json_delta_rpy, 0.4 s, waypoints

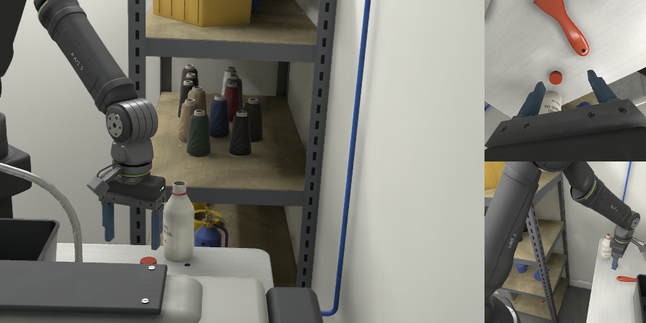R 591 15 64, 0 0 -100, -89 -46 0, 81. Camera 1515 -705 638, -64 69 -34, 73 69 5

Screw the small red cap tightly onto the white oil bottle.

{"arm": {"position": {"x": -0.1, "y": 13.9, "z": -48.2}, "rotation": {"roll": 0.0, "pitch": 0.0, "yaw": -0.1}}}
